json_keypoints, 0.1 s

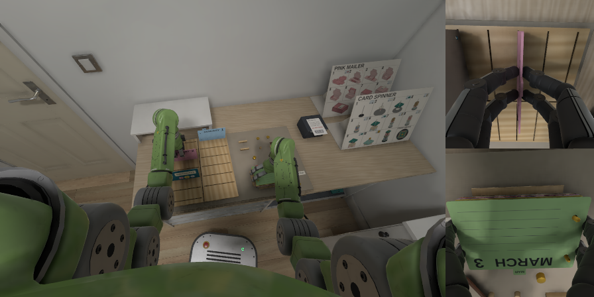R 464 -186 36, -2 0 -100, -25 97 1, 126, tips 18 -81 141, 18 81 141, -18 82 141, -18 -82 141. L 512 265 98, 0 0 -100, 97 25 0, 0, tips 18 8 147, 18 -8 147, -18 -8 147, -18 10 146. Base. Camera 101 7 860, 51 5 -86, 10 -99 0
{"right": {"points": [466.7, -186.2, 155.5, 482.4, -256.8, 35.0, 446.1, -115.2, 36.0], "thumb": [18.5, -81.3, 141.2], "index": [18.4, 81.4, 141.0], "middle": [-18.4, 81.6, 140.9], "ring": [-18.4, -81.7, 140.9]}, "left": {"points": [511.6, 264.8, 217.7, 521.5, 267.7, 97.7, 501.8, 262.6, 97.7], "thumb": [18.4, 8.1, 147.1], "index": [18.4, -8.2, 147.2], "middle": [-18.4, -8.1, 146.8], "ring": [-18.4, 9.7, 146.4]}, "base": [0.0, 0.0, 0.000]}

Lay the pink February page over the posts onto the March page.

{"right": {"points": [466.4, -186.1, 150.2, 482.1, -256.7, 29.8, 445.9, -115.1, 30.7], "thumb": [18.5, -77.3, 142.7], "index": [18.4, 75.0, 144.0], "middle": [-18.4, 74.6, 143.9], "ring": [-18.4, -73.7, 144.4]}, "left": {"points": [511.8, 264.9, 217.9, 521.6, 267.8, 98.0, 502.3, 262.7, 97.9], "thumb": [18.4, 7.6, 146.7], "index": [18.4, -7.5, 147.0], "middle": [-18.4, -5.7, 146.4], "ring": [-18.4, 5.2, 146.4]}, "base": [0.1, 0.2, 0.000]}
